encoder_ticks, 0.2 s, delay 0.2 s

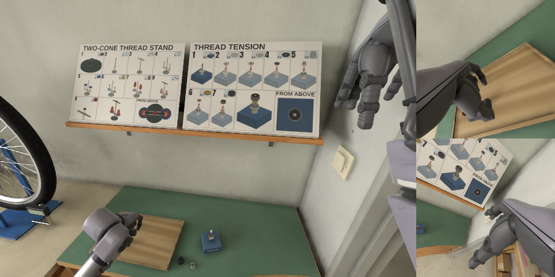R joints 119 -20 32 -3 -114 18, 592 -59 611, 0 0 -100, 100 0 0, 96, tips 15 -12 123, 26 105 124, 5 106 125, -16 106 122, -40 102 103. L joints 14 40 106 23 -85 31, 523 495 54, 0 0 -100, -92 -40 1, 19, tips 15 -23 108, 23 -70 109, 5 -44 74, -11 -40 66, -27 -38 59. Torso joints 561. Base. Head 25 25. Camera 243 39 688, 82 39 -43, 43 -90 0
3401,1825,2411,2015,748,2255,96,15,-12,123,26,105,124,5,106,125,-16,106,122,-40,102,103,2211,2498,3252,2314,1080,2401,19,15,-23,108,23,-70,109,5,-44,74,-11,-40,66,-27,-38,59,561,0,0,2048,2337,2334

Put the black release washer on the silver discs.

3402,1825,2410,2015,749,2255,96,15,-12,123,26,105,124,5,106,125,-16,106,122,-40,102,103,2156,2562,3240,2339,1138,2466,19,15,-22,108,23,-70,109,5,-44,74,-11,-40,65,-27,-38,58,561,0,0,2048,2337,2334
